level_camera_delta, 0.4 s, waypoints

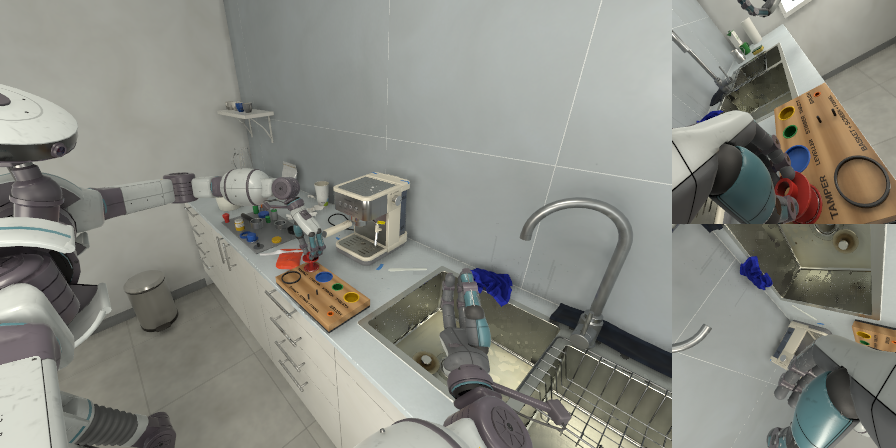R 219 371 466, 9 -70 70, 3 71 70, 36, tips 21 30 153, 34 86 155, 9 86 155. L -129 595 956, 0 100 -1, -76 0 65, 19, tips 21 -38 153, 33 -78 154, 9 -77 154. Base. Camera 696, -2 45 89, 100 5 0

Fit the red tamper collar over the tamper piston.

R500500500t500500500m500500500 L500530500500500500485t500489497i499504499m500506498 B500500500
